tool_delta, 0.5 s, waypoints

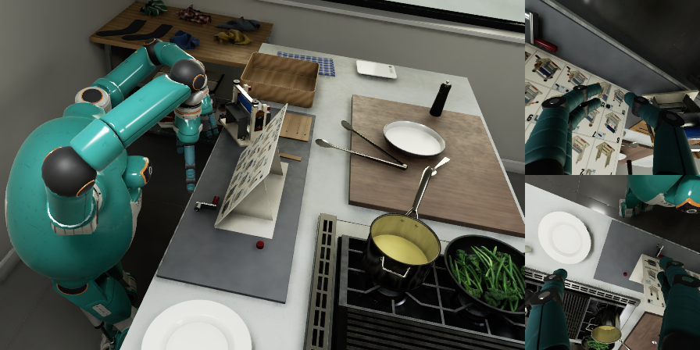R -109 673 858, 0 100 0, -22 0 98, 126, tips 0 -75 146, 12 74 147, -12 74 147. L -89 882 1340, 26 96 8, -29 0 96, 32, tips 0 25 145, 12 -23 147, -12 -24 147. Base. Camera 1078, 6 62 78, 99 -10 0

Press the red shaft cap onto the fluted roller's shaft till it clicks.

R501497500500500500500 L501497499500500500501t500500499i500500500m500500500 B477446519
